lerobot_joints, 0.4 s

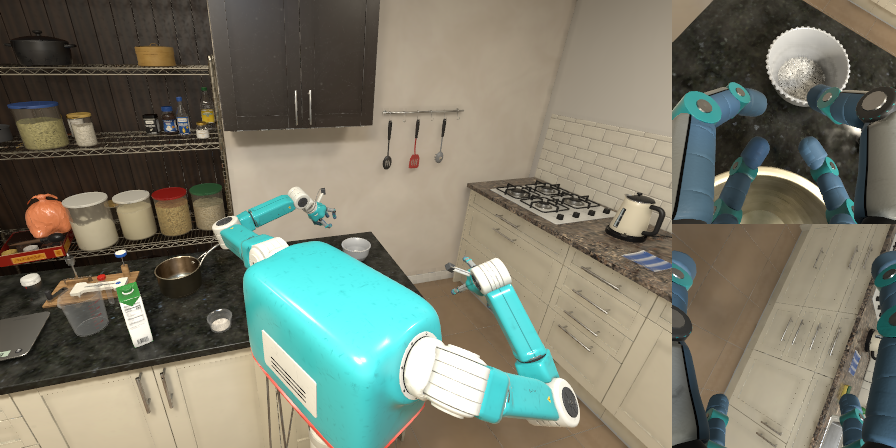R joints 47 30 -21 133 39 -101 91, 461 -119 293, 69 38 -61, 70 -55 45, 126, tips 0 -73 123, 72 0 123, 0 72 123, -72 0 123. L joints -1 79 13 105 -109 58 -23, 483 562 236, 73 1 -68, 55 -60 58, 39, tips 0 29 123, 24 0 122, 0 -24 122, -24 0 122. Torso joints 551. Base. Camera -410 -446 886, 61 66 -44, 74 -68 1
{"right_j1.pos": 47.1, "right_j2.pos": 30.0, "right_j3.pos": -21.4, "right_j4.pos": 133.3, "right_j5.pos": 38.9, "right_j6.pos": -101.3, "right_j7.pos": 90.8, "right_grip.pos": 100, "right_thumb_x.pos": 0.0, "right_thumb_y.pos": -72.6, "right_thumb_z.pos": 123.2, "right_index_x.pos": 72.4, "right_index_y.pos": 0.0, "right_index_z.pos": 123.3, "right_middle_x.pos": 0.0, "right_middle_y.pos": 72.4, "right_middle_z.pos": 123.3, "right_ring_x.pos": -72.4, "right_ring_y.pos": 0.0, "right_ring_z.pos": 123.3, "left_j1.pos": -1.0, "left_j2.pos": 79.2, "left_j3.pos": 13.0, "left_j4.pos": 104.6, "left_j5.pos": -108.6, "left_j6.pos": 58.1, "left_j7.pos": -22.7, "left_grip.pos": 31, "left_thumb_x.pos": 0.0, "left_thumb_y.pos": 28.7, "left_thumb_z.pos": 123.0, "left_index_x.pos": 23.9, "left_index_y.pos": 0.0, "left_index_z.pos": 122.3, "left_middle_x.pos": 0.0, "left_middle_y.pos": -23.9, "left_middle_z.pos": 122.4, "left_ring_x.pos": -23.9, "left_ring_y.pos": 0.0, "left_ring_z.pos": 122.4, "t1.pos": 550.5, "forward.pos": 0.0, "left.pos": 0.0, "turn_left.pos": 0.0}

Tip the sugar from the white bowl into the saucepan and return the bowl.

{"right_j1.pos": 47.1, "right_j2.pos": 30.0, "right_j3.pos": -21.5, "right_j4.pos": 133.3, "right_j5.pos": 38.9, "right_j6.pos": -101.2, "right_j7.pos": 90.8, "right_grip.pos": 100, "right_thumb_x.pos": 0.0, "right_thumb_y.pos": -72.5, "right_thumb_z.pos": 123.2, "right_index_x.pos": 72.3, "right_index_y.pos": 0.0, "right_index_z.pos": 123.3, "right_middle_x.pos": 0.0, "right_middle_y.pos": 72.3, "right_middle_z.pos": 123.3, "right_ring_x.pos": -72.3, "right_ring_y.pos": 0.0, "right_ring_z.pos": 123.3, "left_j1.pos": 26.0, "left_j2.pos": 69.5, "left_j3.pos": -5.4, "left_j4.pos": 81.9, "left_j5.pos": -102.5, "left_j6.pos": 62.3, "left_j7.pos": -28.1, "left_grip.pos": 33, "left_thumb_x.pos": 0.0, "left_thumb_y.pos": 28.4, "left_thumb_z.pos": 122.6, "left_index_x.pos": 27.7, "left_index_y.pos": 0.0, "left_index_z.pos": 123.3, "left_middle_x.pos": 0.0, "left_middle_y.pos": -27.7, "left_middle_z.pos": 123.4, "left_ring_x.pos": -27.7, "left_ring_y.pos": 0.0, "left_ring_z.pos": 123.4, "t1.pos": 550.9, "forward.pos": 0.1, "left.pos": 0.0, "turn_left.pos": 0.0}
